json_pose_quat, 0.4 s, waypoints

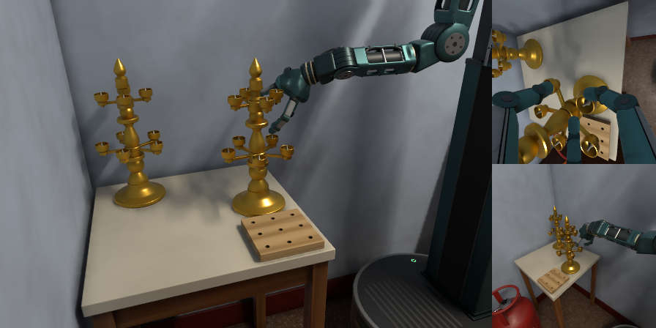R 550 -128 928, 52 -18 -84, -67 53 -52, 53, tips 0 -42 154, 21 12 153, -33 19 153. Base. Camera 893 815 1252, -25 -88 -41, -96 29 -3
{"arm": {"position": [0.550, -0.128, 0.928], "rotation": [0.197, -0.440, 0.851, -0.206], "gripper": 0.053, "thumb": [0.000, -0.042, 0.154], "index": [0.021, 0.012, 0.153], "middle": [-0.033, 0.019, 0.153]}, "base": [0.000, 0.000, 0.000]}

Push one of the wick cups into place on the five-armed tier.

{"arm": {"gripper": 0.077, "thumb": [0.000, -0.073, 0.153], "index": [0.017, 0.010, 0.152], "middle": [-0.042, 0.024, 0.153]}}
